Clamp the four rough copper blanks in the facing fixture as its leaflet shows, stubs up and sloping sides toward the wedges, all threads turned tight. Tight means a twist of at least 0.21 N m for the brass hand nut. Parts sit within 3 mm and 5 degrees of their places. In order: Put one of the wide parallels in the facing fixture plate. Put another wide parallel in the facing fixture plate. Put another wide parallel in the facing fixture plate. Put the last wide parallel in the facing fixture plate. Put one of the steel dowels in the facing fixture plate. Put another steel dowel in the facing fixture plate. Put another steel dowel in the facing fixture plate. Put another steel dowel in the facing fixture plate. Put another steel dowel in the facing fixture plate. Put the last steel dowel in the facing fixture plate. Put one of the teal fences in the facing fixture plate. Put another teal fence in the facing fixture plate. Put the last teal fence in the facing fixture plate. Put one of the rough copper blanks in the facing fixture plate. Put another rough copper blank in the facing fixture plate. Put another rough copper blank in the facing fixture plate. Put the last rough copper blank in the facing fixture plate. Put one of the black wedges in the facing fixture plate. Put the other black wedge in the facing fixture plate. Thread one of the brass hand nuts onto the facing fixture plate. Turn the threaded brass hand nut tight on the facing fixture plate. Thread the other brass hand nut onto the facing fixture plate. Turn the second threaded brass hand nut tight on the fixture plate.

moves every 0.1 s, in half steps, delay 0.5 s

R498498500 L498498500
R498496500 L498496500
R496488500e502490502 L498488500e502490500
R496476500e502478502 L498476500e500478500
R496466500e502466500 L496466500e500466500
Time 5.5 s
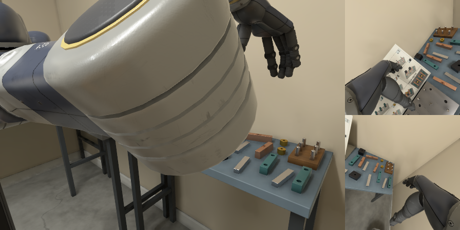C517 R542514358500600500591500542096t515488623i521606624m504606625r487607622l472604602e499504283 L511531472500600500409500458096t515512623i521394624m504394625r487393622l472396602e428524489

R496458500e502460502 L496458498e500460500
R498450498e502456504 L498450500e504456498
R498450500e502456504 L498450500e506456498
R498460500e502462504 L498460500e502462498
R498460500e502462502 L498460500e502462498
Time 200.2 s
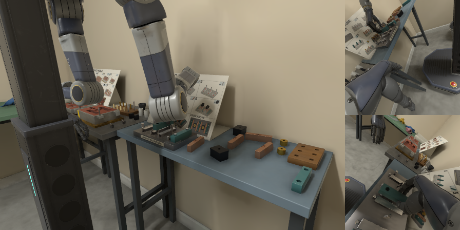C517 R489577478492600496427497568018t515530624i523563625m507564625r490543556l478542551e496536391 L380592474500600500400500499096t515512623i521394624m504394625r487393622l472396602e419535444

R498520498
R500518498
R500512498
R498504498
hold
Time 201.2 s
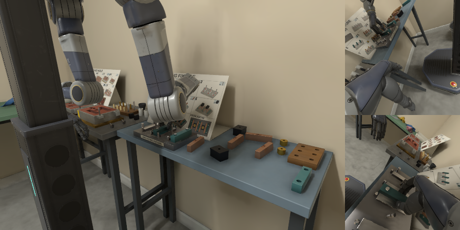C517 R489584478493600497427497568018t515530624i523563625m507563625r490543556l478542551e496536391 L380592474500600500400500499096t515512623i521394624m504394625r487393622l472396602e419535444

R500504498t500498500i500503500m500503500
Rt500496500i500504499m500504500
Rt500494500i500505500m500505500r500499502l500499501
Rt500494500i500502500m500505500r500497503l501497503
Rt500494500i500501500m500505500r500498506l500499504
Rt500494501r500499504l500499503
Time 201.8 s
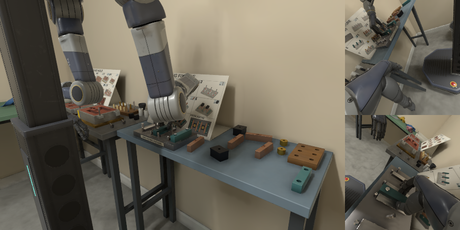C517 R489584479493600497427497568021t515529624i523565626m507565625r490543556l478542551e496536391 L380592474500600500400500499096t515512623i521394624m504394625r487393622l472396602e419535444

Rl501499505
R500492496500502500500t500495501r500500502
R502472494500506500500t500495501m499499500r500500502l501500504
R506456492500512500500t500500501m500498500r500500502l500500502
R513452487500522500500t500503500r500500502
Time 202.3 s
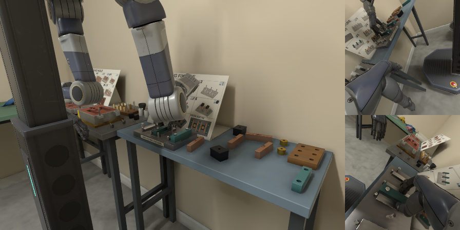C517 R489584479492600496427497568030t515525623i523569625m507571625r490540560l478540554e496536391 L380592474500600500400500499096t515512623i521394624m504394625r487393622l472396602e419535444

R519456479502530500500r500500502
R528464469502534498500r500500502
R536476462500536498500
R540486458498536500500
R540494458500536500500
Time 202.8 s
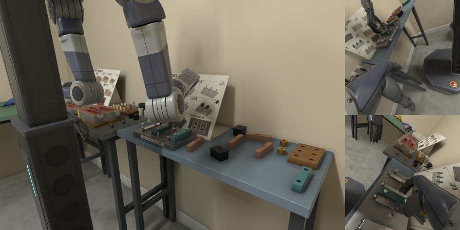C517 R490577478492600497432497573034t515521625i523569625m506571625r490540564l479539559e494537390 L381592474500600500400500499096t515512623i521394624m504394625r487393622l472396602e419535444

R542498458500536498500
R542500458500536498500
R540500458500536498500
R540498458498536498500e448490503
R542498458498536500500e454490507
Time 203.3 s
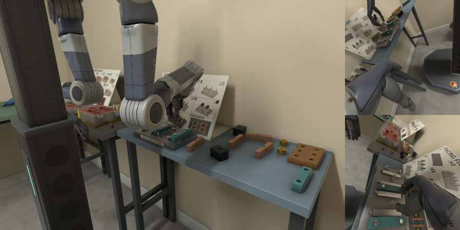C517 R499570469492600500460496592031t515524624i523569625m507570625r490540566l479539559e480538383 L380592474500600500400500499096t515512623i521394624m504394625r487393622l472396602e419535444

R542500460500538500500e460490506
R542500460500536498500
R542500458500536498500
R540500458500536498500
R540500458498536498500
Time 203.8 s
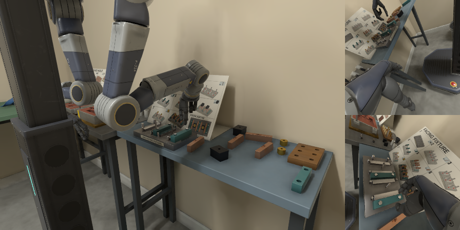C517 R511570457494600503494497600031t515524624i523569625m507570625r490540566l479539559e464536381 L380592474500600500400500499096t515512623i521394624m504394625r487393622l472396602e419535444

R542500458498536498500
R542500458500536498500
R542500458500536500500
R542500458500536500500
R542500458498538498500
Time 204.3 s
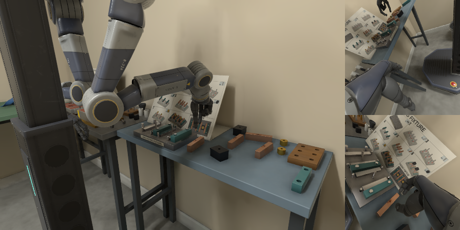C517 R523570446496600505529496596031t515524624i523569625m507570625r490540566l479539559e454533383 L380592474500600500400500499096t515512623i521394624m504394625r487393622l472396602e419535444

R540498460498536498500
R540498460500536498500e499500518
R542500458500536498500e503500518
R542500458498536500500e507502512
R542500458498536500500e511504511
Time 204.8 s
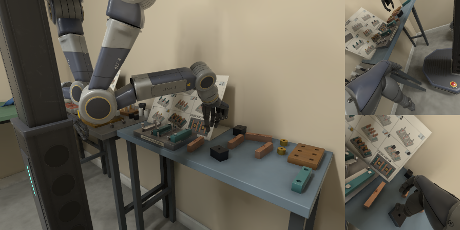C517 R535570435499600506561496579031t515524624i523569625m507570625r490540566l479539559e450531386 L380592474500600500400500499096t515512623i521394624m504394625r487393622l472396602e419535444

R542500460498536500500
R540500460498538498500
R542498458500538498500
R540498458500536500500
R540500460498536500500
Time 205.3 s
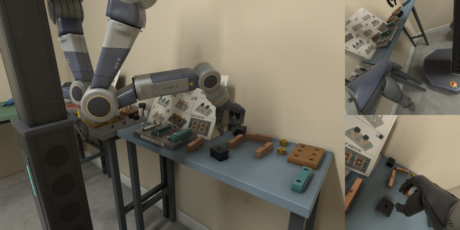C517 R547570424501600505584497554031t515524624i523569625m507570625r490540566l479539559e451531390 L380592474500600500400500499096t515512623i521394624m504394625r487393622l472396602e419535444

R542500460498536500500
R542500458498536498500
R542498460498536498500
R542498460498536500500
R542498458500536500500
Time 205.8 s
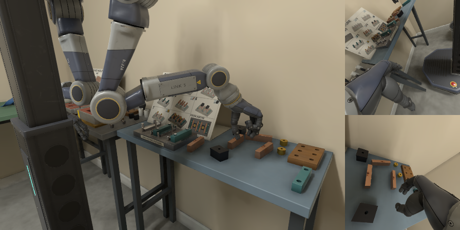C517 R559570412503600504598497521031t515524624i523569625m507570625r490540566l479539559e456534391 L380592474500600500400500499096t515512623i521394624m504394625r487393622l472396602e419535444

R540500458500536500500
R540500460498538500500
R542498460498538500500
R542500460498536500500
R540502460498536500500
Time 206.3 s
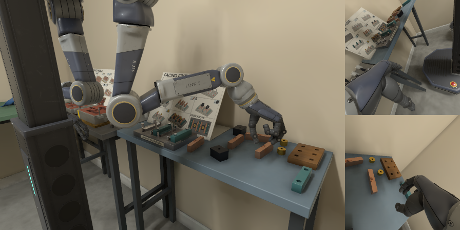C517 R571570401504600501599496486031t515524624i523569625m507570625r490540566l479539559e467536389 L380592474500600500400500499096t515512623i521394624m504394625r487393622l472396602e419535444

R538510462500536500500
R536522464500536500500
R528534471498530500500
R515542483498518500500
R504536494500508500500
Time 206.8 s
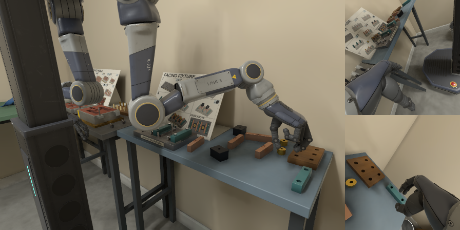C517 R583570390503600498588496452031t515524624i523569625m507570625r490540566l479539559e481538384 L381592474500600500400500499096t515512623i521394624m504394625r487393622l472396602e419535444

R500524498
R498512500
R498504500
R498502500
hold
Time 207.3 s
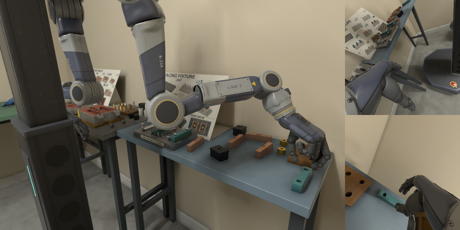C517 R590579383502600497573496431031t515524624i523569625m507570625r490540566l479539559e493537382 L381592474500600500400500499096t515512623i521394624m504394625r487393622l472396602e419535444

hold
hold
R498510500
R498522500500502498500e500500494
R498530500
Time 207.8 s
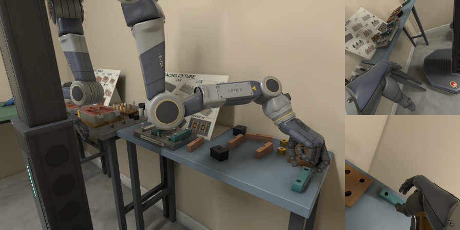C517 R591582383502600497572496431031t515524624i523569625m507570625r490540566l479539559e493537382 L381592474500600500400500499096t515512623i521394624m504394625r487393622l472396602e419535444

R498532500
R498524502
R498514500
R500506498
hold
hold
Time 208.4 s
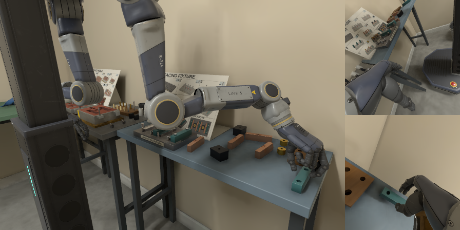C517 R590586383503600497572496430031t515524624i523569625m507570625r490540566l479539559e493537381 L381592474500600500400500499096t515512623i521394624m504394625r487393622l472396602e419535444

hold
Rt500505500i500496500m500496500
hold
Rt500505500i500496500m500496500
Rt500505500i500496500m500496500
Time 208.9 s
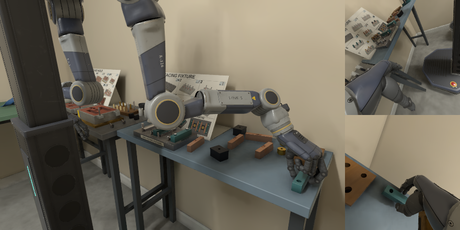C517 R591590383503600497572496430031t515524624i523569625m507570625r490540566l479539559e493537381 L381592474500600500400500499096t515512623i521394624m504394625r487393622l472396602e419535444

Rt500500499i500496500m500496500
Ri500498500m500495500
R498500500t500507498i500498499m499498499
Rt502519495i499494498m499495497r500500497l500501498
Rt503528491i499489496m499491495l501500497
Rt503527490i498488496m500489495r500500497l501501497
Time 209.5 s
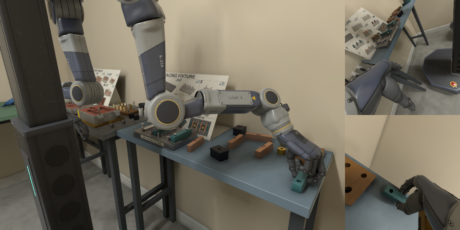C517 R591590383503600497572496430022t515528625i523564625m507565625r490540566l479539559e493537381 L381592474500600500400500499096t515512623i521394624m504394625r487393622l472396602e419535444

Rt503526491m500488495r500500497l501501497
Ri498487496r500500497
Rm499488495r500500497l500500498
Rr500500497l500500498
hold
Rr500501497l500501498
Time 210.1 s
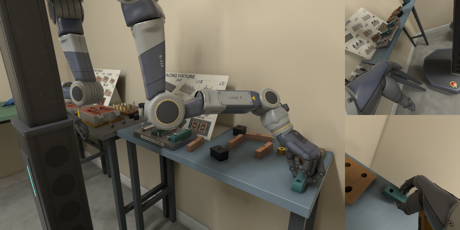C517 R590590383503600497572496430018t515531624i523564625m507564625r490540563l479540556e493537381 L381592474500600500400500499096t515512623i521394624m504394625r487393622l472396602e419535444

hold
Re497502510
R498498498r499501499l500501499
R498488500
R498476498
R500460498r500502499
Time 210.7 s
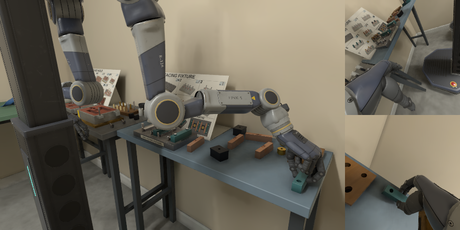C517 R590590383503600497572496430018t515531624i523564625m507564625r490540558l479540553e493537381 L381592474500600500400500499096t515512623i521394624m504394625r487393622l472396602e419535444

R498444500500498500500
R494432504500490500500
R487430509500480500500
R477438519500472500500
R467446526500466500500
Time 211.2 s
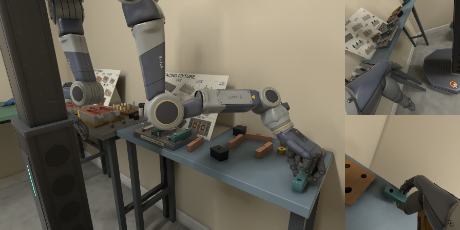C517 R591588383503600497572496430018t515531624i523564625m507564625r490542556l478542551e493537383 L381592474500600500400500499096t515512623i521394624m504394625r487393622l472396602e419535444

R458462536500464500500
R452474541500464500500
R448486543500466500500
R448492543500466500500
R447496545502464500500
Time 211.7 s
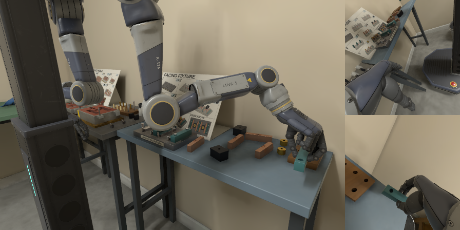C517 R588573385503600498581496441018t515531624i523564625m507564625r490543556l478542551e489538383 L381592474500600500400500499096t515512623i521394624m504394625r487393622l472396602e419535444

R450496543502464500500
R450496543500464500500
R448496543500464500500
R448496543500466500500
R450496543502466500500
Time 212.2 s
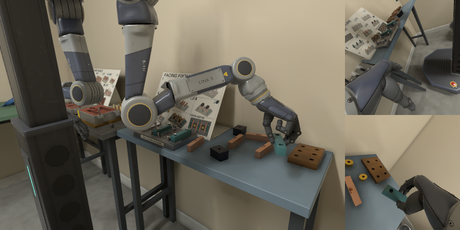C517 R576567396504600498596496471018t515531624i523564625m507564625r490543556l478542551e475538386 L381592474500600500400500499096t515512623i521394624m504394625r487393622l472396602e419535444

R449498545502464500500
R448498543500464500500
R448496543500464500500
R450496543500464500500
R450498543500466500500
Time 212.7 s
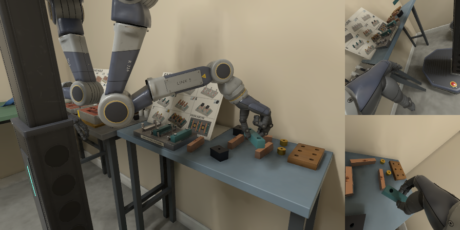C517 R562567409504600500600496505018t515531624i523564625m507564625r490543556l478542551e460535389 L381592474500600500400500499096t515512623i521394624m504394625r487393622l472396602e419535444

R450496543502466500500
R450496543502464500500
R450496543500464500500
R450496543500464502500
R450496543502464502500
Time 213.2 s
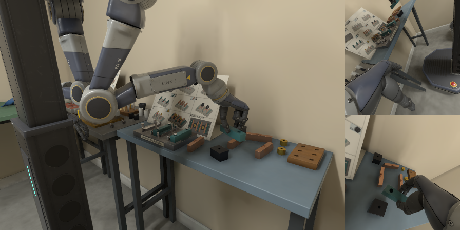C517 R548567422504600501592496539018t515531624i523564625m507564625r490543556l478542551e450531387 L381592474500600500400500499096t515512623i521394624m504394625r487393622l472396602e419535444

R448498543502466500500e504498470
R448498543500466500500
R450496543500464500500
R452496543500464500500
R449496545500464500500
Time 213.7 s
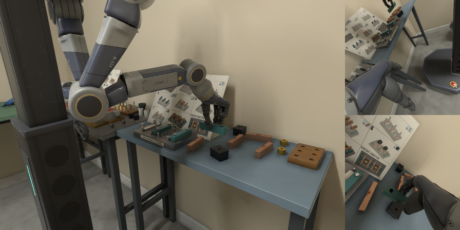C517 R534567434503600502573496568018t515531624i523564625m507564625r490543556l478542551e446529382 L380592474500600500400500499096t515512623i521394624m504394625r487393622l472396602e419535444

R450496543502464500500
R450496543502466502500
R450498543500466502500
R450496543500464500500
R450496543500464500500
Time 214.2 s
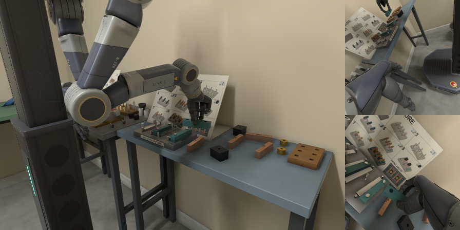C517 R520567447502600503546496589018t515531624i523564625m507564625r490543556l478542551e448529375 L380592474500600500400500499096t515512623i521394624m504394625r487393622l472396602e419535444

R452496543500466500500t502524491i498486495
R452496543502466500500
R450496543502464500500
R450496543502464500500
R450496543500464502500
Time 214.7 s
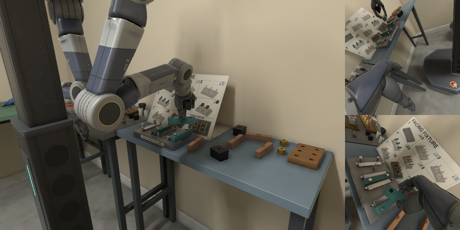C517 R506567459501600504514496599018t515531624i523564625m507564625r490543556l478542551e456533373 L380592474500600500400500499096t515512623i521394624m504394625r487393622l472396602e419535444

R450496543500464502500
R450496543502466500500
R450496541502466500500
R452496541500464500500
R452496543500464500500
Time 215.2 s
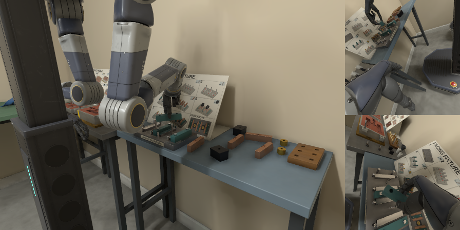C517 R492567472499600504479496598018t515531624i523564625m507564625r490543556l478542551e470537377 L380592474500600500400500499096t515512623i521394624m504394625r487393622l472396602e419535444

R450500543502466500500e565484560
R452506541502468502500e555480559
R466518528502476502500
R479528515502486500500
R492524506
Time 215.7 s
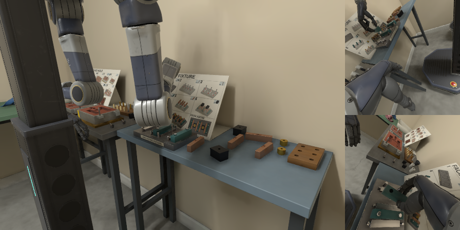C517 R478567484498600503447496585018t515531624i523564625m507564625r490543556l478542551e489538389 L380592474500600500400500499096t515512623i521394624m504394625r487393622l472396602e419535444

R498514500
R500506498
R500502496
hold
hold
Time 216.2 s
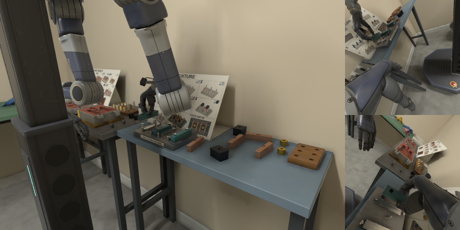C517 R467572494497600502427496569018t515531624i523564625m507564625r490543556l478542551e500534402 L380592474500600500400500499096t515512623i521394624m504394625r487393622l472396602e419535444

hold
hold
hold
hold
hold
